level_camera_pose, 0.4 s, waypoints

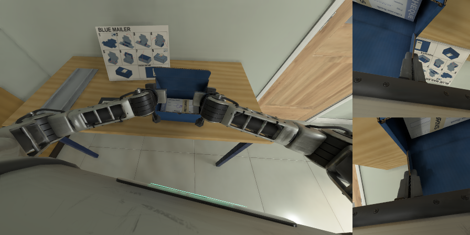R 130 376 375, 12 55 83, -99 -3 17, 2. L -89 377 397, 4 55 83, -100 4 2, 2. Base. Head 12 56. Camera 535, 0 83 56, 100 0 0
R533594344512555583401497517002 L478594349504555583400504502002 B500500500 E500500

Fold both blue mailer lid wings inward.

R533599340511541591401497514000 L477599346507541591400503506000
